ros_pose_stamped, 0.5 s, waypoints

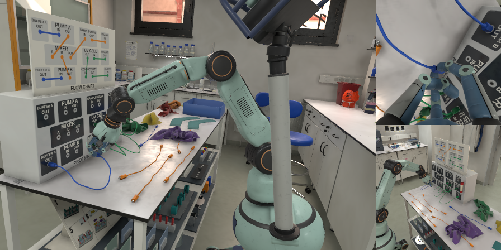R 572 184 86, 48 -8 -87, 86 -16 48, 18, tips 0 28 102, 11 -1 141, -12 -3 142. Base. Camera 10 928 455, 27 -93 -25, -95 -29 8
pose: {position: {x: 0.5716, y: 0.1841, z: 0.0861}, orientation: {x: 0.744, y: 0.619, z: 0.164, w: 0.190}}
gripper: {position: 0.0180}
thumb: {thumb_x: 0.0000, thumb_y: 0.0282, thumb_z: 0.1022}
index: {index_x: 0.0105, index_y: -0.0008, index_z: 0.1414}
middle: {middle_x: -0.0118, middle_y: -0.0031, middle_z: 0.1417}
base: {forward: 0.0000, left: 0.0000, turn_left: 0.000}

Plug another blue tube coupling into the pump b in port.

pose: {position: {x: 0.6378, y: 0.2011, z: 0.0690}, orientation: {x: 0.642, y: 0.732, z: 0.178, w: 0.142}}
gripper: {position: 0.0155}
index: {index_x: -0.0093, index_y: -0.0048, index_z: 0.1286}
middle: {middle_x: 0.0081, middle_y: -0.0049, middle_z: 0.1303}
base: {forward: 0.0002, left: 0.0000, turn_left: 0.000}
